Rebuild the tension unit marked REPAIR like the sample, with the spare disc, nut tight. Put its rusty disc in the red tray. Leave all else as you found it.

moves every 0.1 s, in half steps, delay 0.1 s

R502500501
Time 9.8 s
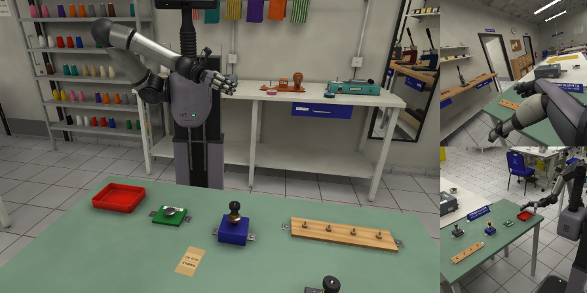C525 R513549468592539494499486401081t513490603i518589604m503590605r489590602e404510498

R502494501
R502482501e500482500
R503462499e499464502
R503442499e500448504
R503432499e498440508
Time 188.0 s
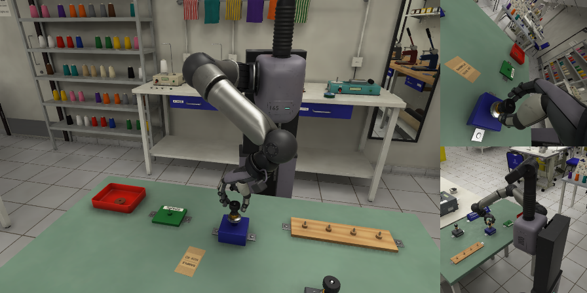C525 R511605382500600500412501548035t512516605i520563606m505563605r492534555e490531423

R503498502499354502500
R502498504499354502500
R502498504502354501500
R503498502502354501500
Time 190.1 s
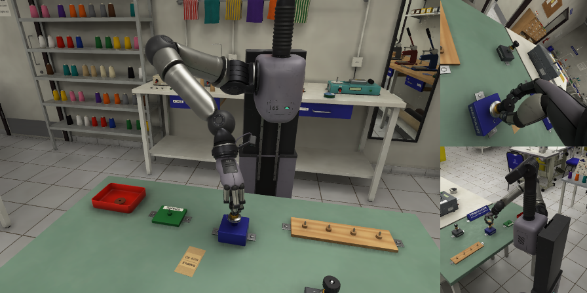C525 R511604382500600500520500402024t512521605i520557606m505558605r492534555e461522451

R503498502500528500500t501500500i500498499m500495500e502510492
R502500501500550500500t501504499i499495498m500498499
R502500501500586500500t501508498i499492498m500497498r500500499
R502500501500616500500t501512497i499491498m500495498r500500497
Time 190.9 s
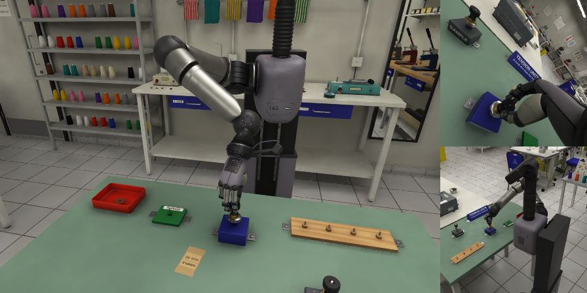C525 R511604382500600501447501415020t512522605i521554606m506555605r492534552e470522440

R502498504499650502500
R503498502499650502500r500500498
R503498502499650502500
R503498502499650502500
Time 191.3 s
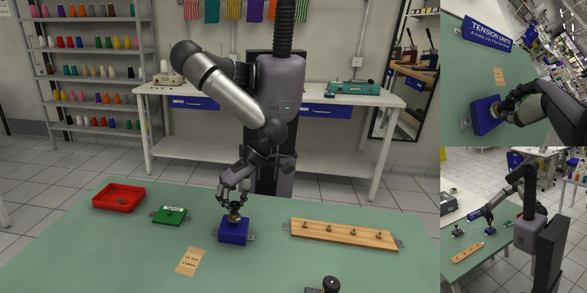C525 R511605382501600500402501479020t512522605i521553606m506555605r492534550e483525429

R503498502500650500500t503513497r500501498
R503498502500650500500
R503498502500650500500
R503498502500650500500
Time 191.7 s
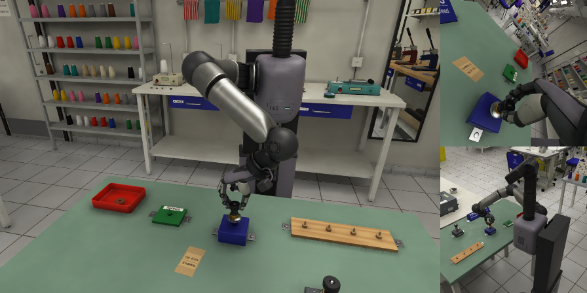C525 R511605382500600500417500556020t511522605i521553606m506555605r492535548e490531423

R503498502500650500500t504512497r500501499
R502498501500650500500
R502498501500650500500
R502498501500650500500
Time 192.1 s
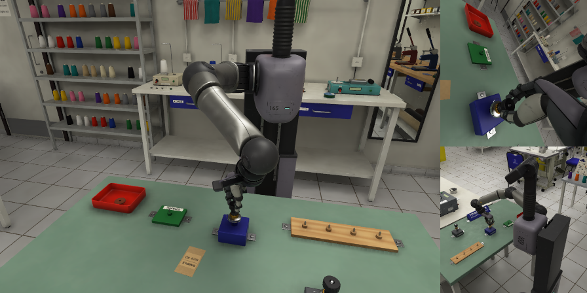C525 R512605382500600499481501598020t513522605i521554606m506555605r492536547e490537422

R502498501500652500500
R502498501501652498500
R502498501501652498500
R502498501501650498500
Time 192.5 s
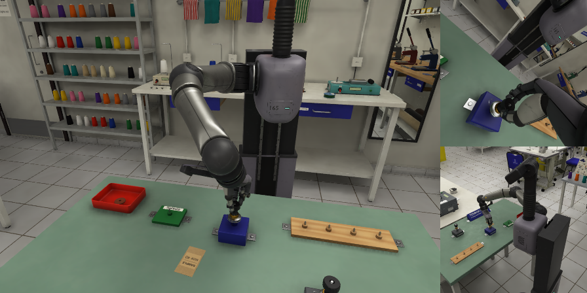C525 R512605382499600499557501582020t513523605i521554606m506555605r492536547e479538428

R502498501501650498500
R501498503501650498500
R501498503500652500500
R501498503498648499500
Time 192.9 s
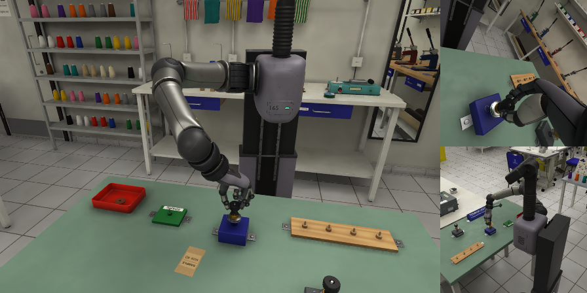C525 R512605382499600500599501516020t513523605i521554606m506555605r492536547e465535440

R502498504498626499500
R502498504498596496500t501511497i498490497
R502498504498560496500
hold
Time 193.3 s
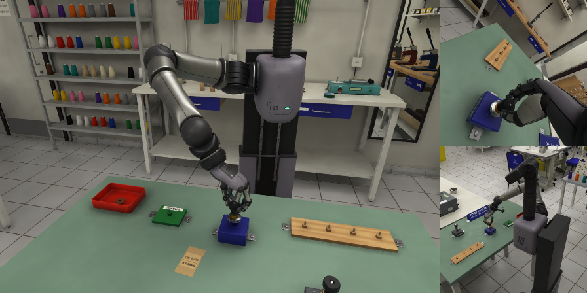C525 R511605382499600501585501448020t513523605i521555606m506555605r492536547e460527450

hold
hold
R502498501
hold
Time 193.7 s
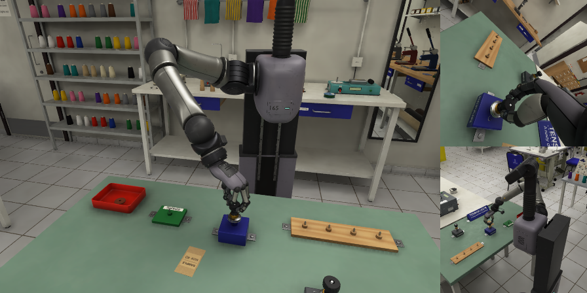C525 R512605382501600500578500437020t512523604i521554606m506555605r492536547e460523451

Rt502509498i498493498m500496499
R502498501500498500500t501503500i499498500m500499500
R502498501500494500500t500499500i500501500m500501500
R502498501500486500500t500498500i500502500m500502500
R502500501499476502500t500497500i500503500m500503500
R502500501499452502500t500496500i500504500m500504500
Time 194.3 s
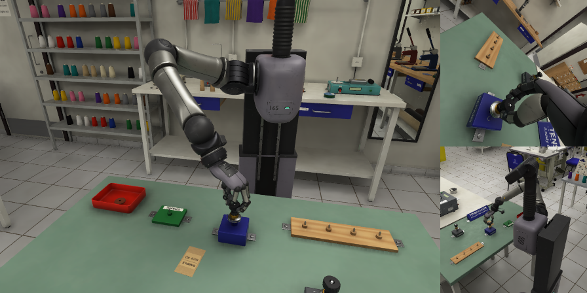C525 R512605382501600500579500439023t512521605i521556606m506557605r492536547e460524451

R502500501499426502500t500495500i500508499m500506500r500499504
R502498501500396500500t500497500i499505499m500504500r500498505
R502498501500374500500r500498507
R503498502501360498500
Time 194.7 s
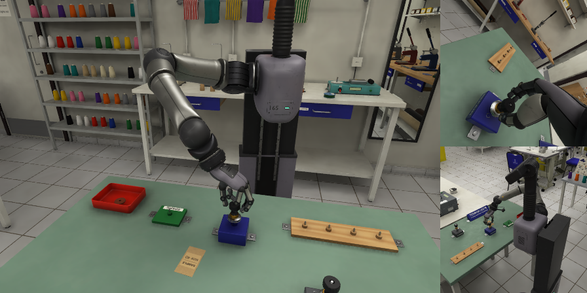C525 R511605382499600500594501467034t512516605i521562605m506563605r492535550e459531448

R504498500501354498500t501500500r500500503
R505498503501352498500r500500502
R505496503501350498500
R503496502501350498500
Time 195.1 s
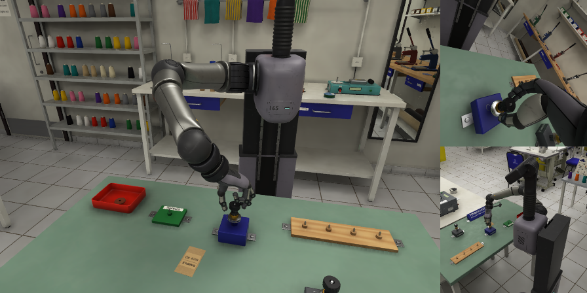C525 R511605382499600500592501540034t513516605i520563605m506563605r492534555e469537436

R503496502503350499500
R503498502502352501500
R502498504502352501500
R502496504500352500500
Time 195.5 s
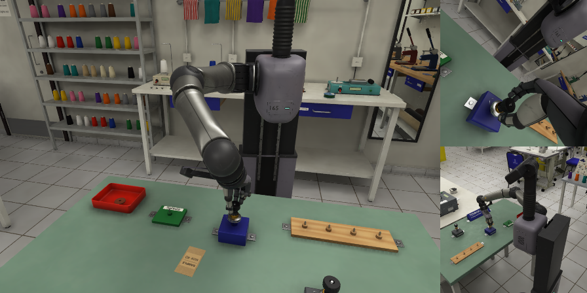C525 R512605382500600499536500593034t513516605i520563605m506563605r492534555e483539425

R501496503500352500500
R502496501500352500500e531458495
R502498501501352503500
R502496501501352503500
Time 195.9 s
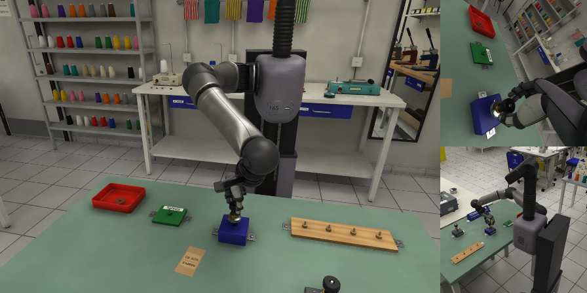C525 R511605382501600499460501592034t513516605i520563605m506563605r492534555e490536422

R502498504501352503500
R502498504502352501500
R501498503500352500500
R502498501500352500500
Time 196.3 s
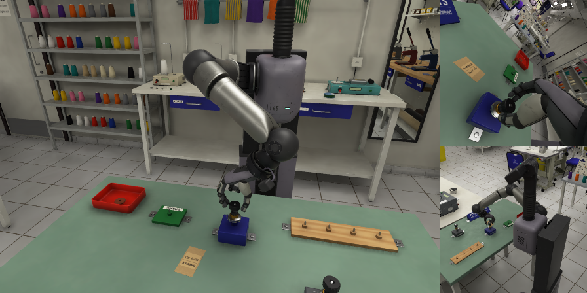C525 R511605382500600500407500536034t513516605i520563605m506563605r492534555e490528424

R503498502500352500500
R503498502500352500500
R505498503502356501500
R504498505500376500500
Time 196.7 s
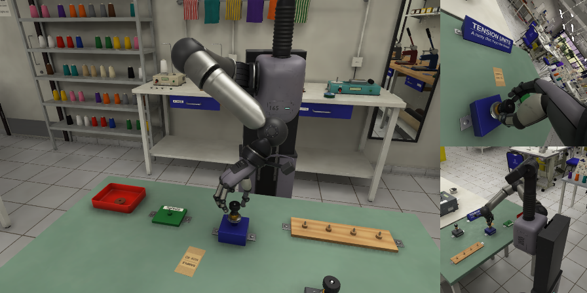C525 R511605382500600500408500460034t513516605i520563605m506563605r492534555e481522431

R504498505499404502500
R502498504499440502500
R503498502
R503498499500488500500
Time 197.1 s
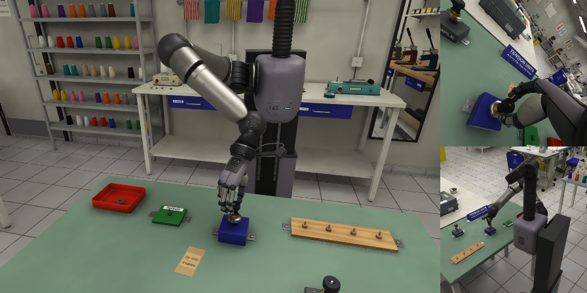C525 R511605383500600500445500416034t513516605i520563605m506563605r492534555e472520439

hold
hold
R502498501
Rt500505500i500496500m500495500
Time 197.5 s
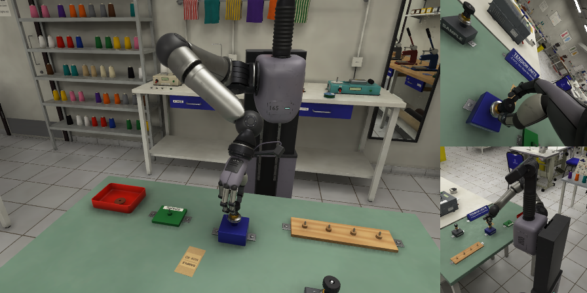C525 R512605382500600500450500413034t513516605i520563605m506563605r492534555e471520440

R503498502500502500500t500506500i500495500
R502498501500504500500t500506500i500495500m500494500
R502498501500506500500t500505500i500495500m500494500
R502500501500510500500t500500499i500495500m500494500
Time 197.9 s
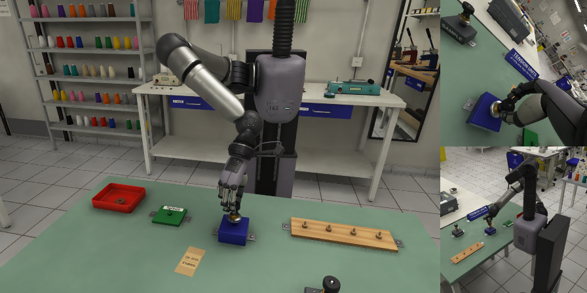C525 R512605382500600500449500414025t513521605i520558605m506558606r492534555e471520440

R502500501500528500500i500495500m500499500
R502500501500550500500t500508498i500498499m500497498
R503498502500584500500t502519495i499494498m499492496r500500498
R503498502499612502500t503527491i498490496m499488495
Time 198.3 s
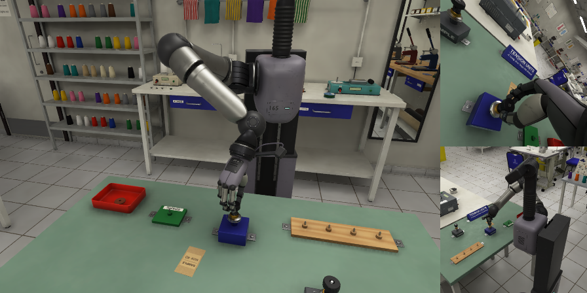C525 R511605382501600500440500420022t512521604i520555606m506555606r492534555e473520438

R503498499499630502500r500500497
R503498499501640503500t503526490i498488496
R503498499500642500500t504528489m500488495r500500498
R502498501500644500500r500500498
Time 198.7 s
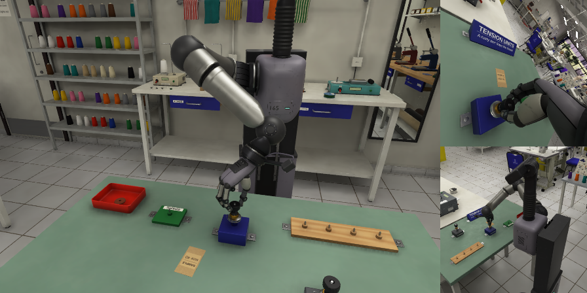C525 R511605382500600500405500470019t512523604i519555605m505554605r492534553e484522430

R502498501500644500500i499488496r500500498
R502498501500644500500r500500498
R502498501500644500500
R500498500500644500500r500500498
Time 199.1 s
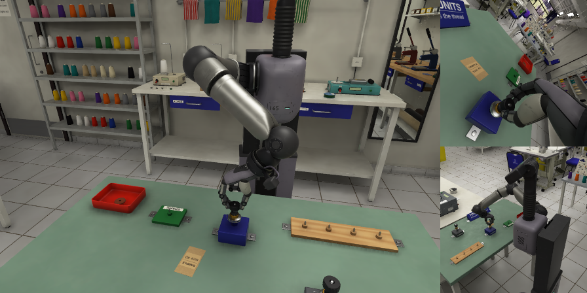C525 R512605382500600500410500544019t512523604i520555605m506554605r492534550e491528424

R500498500500644500500
R500498500500644500500
R500498500500644500500r500501499
R500498500500644500500
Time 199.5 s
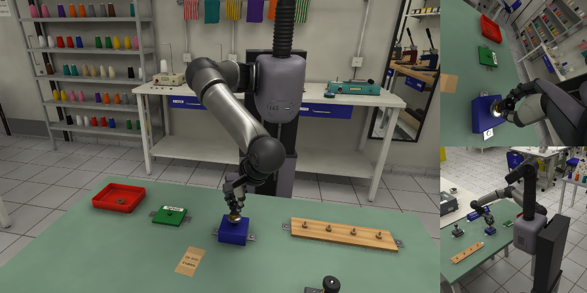C525 R512605382500600499466501594019t512523604i521555605m506554605r492534548e492534422

R499498502500644500500
R499498502500644500500
R499498502501644498500t505527489r500501499
R501498503501642498500
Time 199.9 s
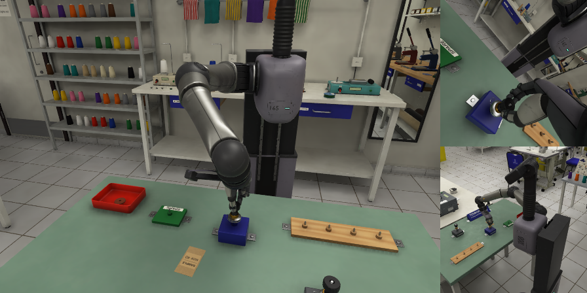C525 R512605382500600499540501592019t512523604i521555605m506554605r492535548e484537425

R501498503501636498500
R501498503500626500500
R501498503500614500500
R502498504498604499500t508527489m498486494r499501500
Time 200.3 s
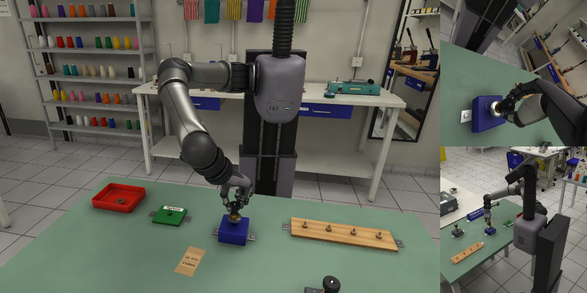C525 R512605382500600500591500542018t511524604i521555605m506555605r492535547e470535435

R502498504498594499500
R503498502498586499500
R503498502499580497500
R503498502501576498500
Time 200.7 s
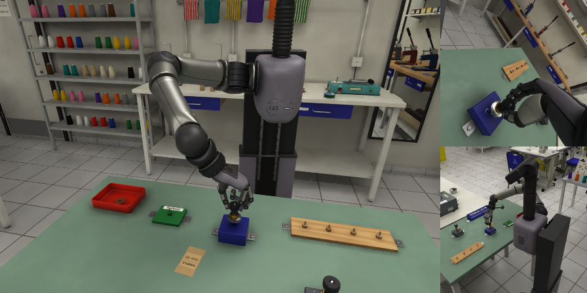C525 R511605382499600500600501491018t510524604i521555605m504555605r491536547e463531444

R503498502500570500500t511527489i497487496
R503498502500564500500
R503498502500556500500
R503498499498546499500
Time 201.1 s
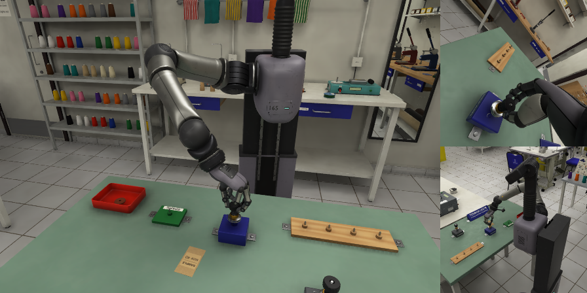C525 R511605383500600500589500455017t509524604i521553605m504554605r491536547e461526449

R501498498500532500500t512528489
hold
hold
hold
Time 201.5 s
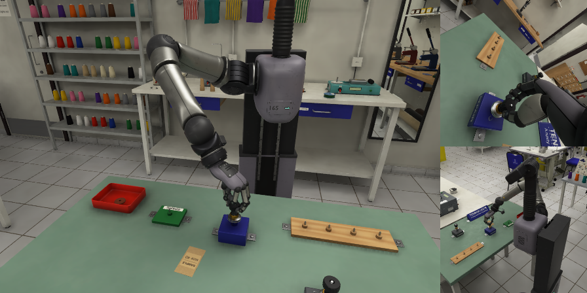C525 R512605383500600500579500438017t509524604i521553605m504555605r491536547e462521449

R501498498t513528488i496489495m501486493
hold
Rt511521492i497491497m500489495
Rt503508498i500496499m499496498
Rt499499500i501500500m499500500
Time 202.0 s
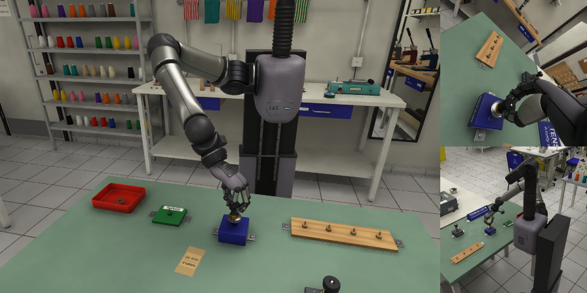C525 R512605383500600500578500438018t510524604i520554605m505555605r491536547e463520449

Rt500498500i501501500m499502500
Rt501497500i500503500m499503500
Rt501497500i500504500m499504500
Rt502490500i499511500m500509500r500499504
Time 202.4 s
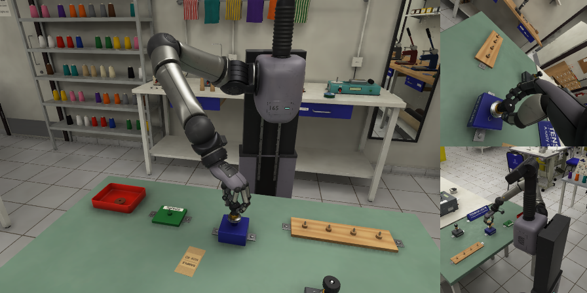C525 R512605382500600500578500437023t509521604i522556605m504557605r491536547e463520449

Rt502492500i498510500m501507500r501498505
Rt502494500i498506500r501498506
Rt502498500r500499504
R502498501t501500500r500499503
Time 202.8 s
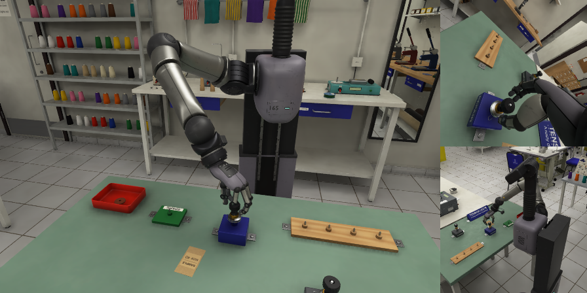C525 R511605382500600500578500437040t511513604i520566605m504565605r492534552e463520449

R502490501m501500500r500500502
R503480502
R503460502r500500501
R503442502e495478525
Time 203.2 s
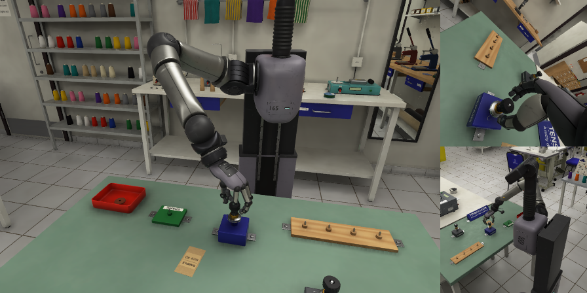C525 R511604382500600500578500437040t512513604i520566605m505566605r492534555e463520450

R502418501e493474533
R502404501
R502400501
R503408502
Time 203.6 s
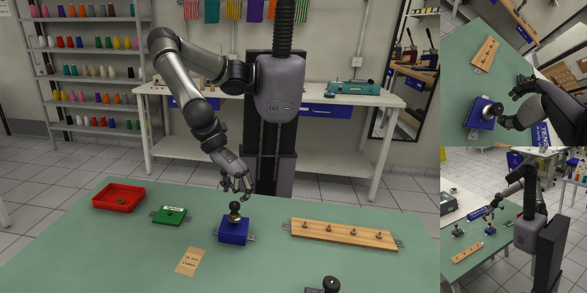C525 R512594382500600500578500437040t512513604i520566605m506566605r492534555e462516454

R503428502
R502450501
R502472501
hold
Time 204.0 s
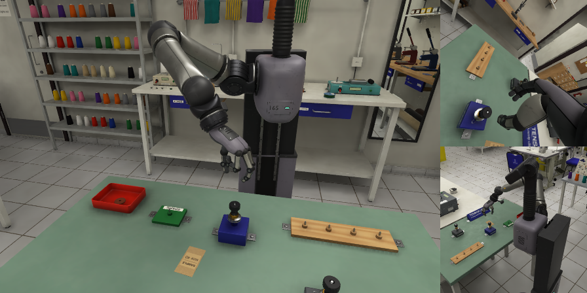C525 R512581382500600500578500437040t512513604i520566605m506566605r492534555e462512458

hold
hold
hold
R502498501
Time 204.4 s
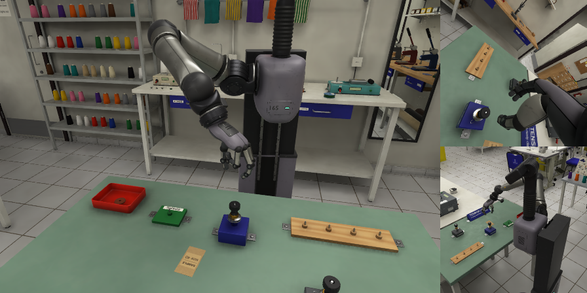C525 R512580382500600500578500437040t512513604i520566605m506566605r492534555e462512458

hold
hold
hold
hold
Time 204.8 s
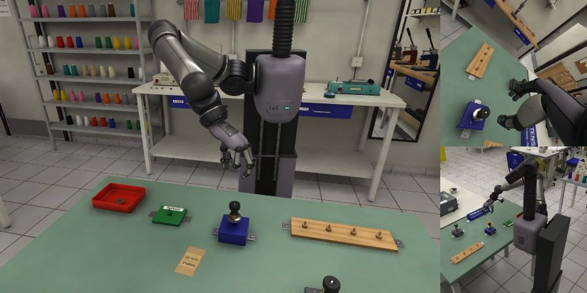C525 R511580382500600500578500437040t512513604i520566605m506566605r492534555e462512458

hold
hold
hold
hold
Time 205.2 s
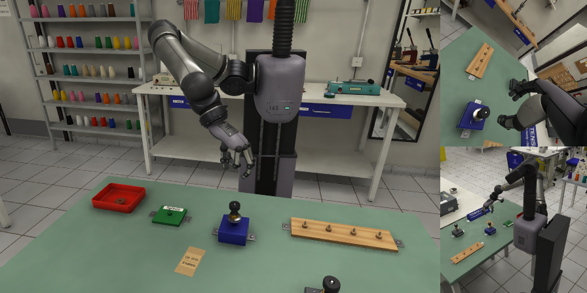C525 R511580382500600500578500437040t512513604i520566605m506566605r492534555e462512458

done
